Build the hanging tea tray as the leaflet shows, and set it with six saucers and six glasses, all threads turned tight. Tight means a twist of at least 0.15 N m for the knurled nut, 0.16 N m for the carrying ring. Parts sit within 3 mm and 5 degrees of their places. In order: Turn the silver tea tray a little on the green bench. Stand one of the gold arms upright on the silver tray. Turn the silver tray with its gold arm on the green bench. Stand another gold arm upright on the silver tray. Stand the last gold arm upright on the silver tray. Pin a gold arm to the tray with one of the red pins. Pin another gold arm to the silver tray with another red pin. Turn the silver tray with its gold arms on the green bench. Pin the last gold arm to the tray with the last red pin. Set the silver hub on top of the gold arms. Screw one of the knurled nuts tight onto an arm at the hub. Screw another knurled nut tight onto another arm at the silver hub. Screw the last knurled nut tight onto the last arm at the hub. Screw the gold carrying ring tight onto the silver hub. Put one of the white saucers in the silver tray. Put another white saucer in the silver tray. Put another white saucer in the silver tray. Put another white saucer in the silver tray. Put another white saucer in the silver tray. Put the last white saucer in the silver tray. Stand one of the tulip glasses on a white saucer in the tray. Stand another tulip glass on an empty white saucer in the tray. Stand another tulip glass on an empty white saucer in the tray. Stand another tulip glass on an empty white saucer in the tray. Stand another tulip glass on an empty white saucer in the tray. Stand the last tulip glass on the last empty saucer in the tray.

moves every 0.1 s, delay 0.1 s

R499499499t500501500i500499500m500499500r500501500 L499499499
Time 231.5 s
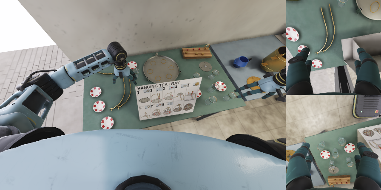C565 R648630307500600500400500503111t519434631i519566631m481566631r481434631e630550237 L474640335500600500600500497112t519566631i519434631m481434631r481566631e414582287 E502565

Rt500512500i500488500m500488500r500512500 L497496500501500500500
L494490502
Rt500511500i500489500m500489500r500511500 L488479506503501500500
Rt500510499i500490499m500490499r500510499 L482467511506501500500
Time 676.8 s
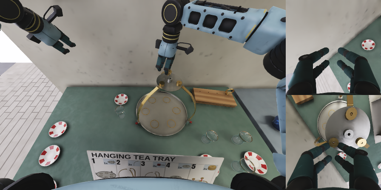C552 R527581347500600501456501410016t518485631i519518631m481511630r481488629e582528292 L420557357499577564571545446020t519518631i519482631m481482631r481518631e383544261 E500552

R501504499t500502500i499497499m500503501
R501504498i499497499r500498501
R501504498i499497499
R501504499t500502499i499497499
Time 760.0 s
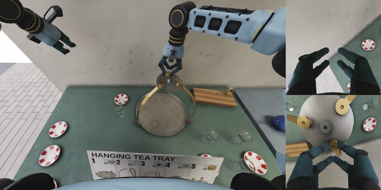C552 R534585349500600500404499529016t518484629i519517630m481504626r481494627e584527291 L420558357499577564571545446020t519518631i519482631m481482631r481518631e383544261 E500552

hold
R502500499500505500500
R502500498500510500500
R503499498500513500500
R503499498500514500500
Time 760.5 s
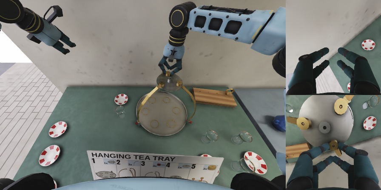C552 R534585349500600500405499531016t518484629i519517630m481504626r481494627e585527291 L420558357499577564571545446020t519518631i519482631m481482631r481518631e383544261 E500552

hold
R502499498500506500500t501523489i499462475
hold
hold
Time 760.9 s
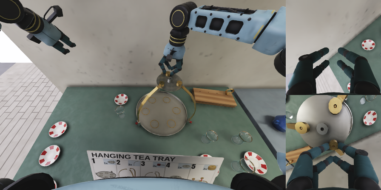C552 R534585349500600500410500544016t518484629i519517630m481504626r481494627e585527291 L420558357499577564571545446020t519518631i519482631m481482631r481518631e383544261 E500552

hold
Rt501518492i499469483m500481488r500520488
Rt500506498i500489496m500493497r500507497
R501500499t500499500i500501500m500501500r500499500
Rt500497500i500503500m500503500r500497500
R501500499t500495500i500505500m500505500r500496500
hold
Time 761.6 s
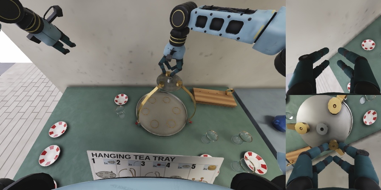C552 R535585349500600500410500545022t518481630i519520631m481506627r481491627e585527291 L420558357499577564571545446020t519518631i519482631m481482631r481518631e383544261 E500552

Rt500498500
Rt500501500i500501500
Rr500499500
hold
Rm500505501r500495501
Rt500499501m500508502r500493502
Rm500508502
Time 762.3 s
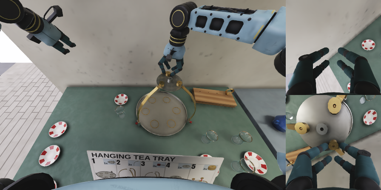C552 R535585349500600500411500545026t518480630i519522631m481510627r481488628e585527291 L420558357499577564571545446020t519518631i519482631m481482631r481518631e383544261 E500552

hold
Rt501499500m500504501r500497501
R501498499t501498500
R501495499
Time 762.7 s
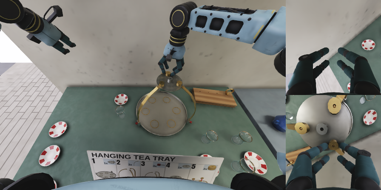C552 R535585349500600500411500545027t518479631i519522631m481518629r481482629e585527291 L420558357499577564571545446020t519518631i519482631m481482631r481518631e383544261 E500552

R502489499m500502501r500498500
R503483499i500501500m500503501r500497501
R510478500m500503501r500497501
R519476503t500499500m500503501r500497501
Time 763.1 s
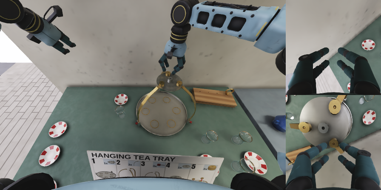C552 R535581349500600500411500545029t519477631i519523631m481520630r481479630e585526290 L420558357499577564571545446020t519518631i519482631m481482631r481518631e383544261 E500552

R535478506
R551483509e518498491
R561488510e521500490
R564492510m500501500e520502490
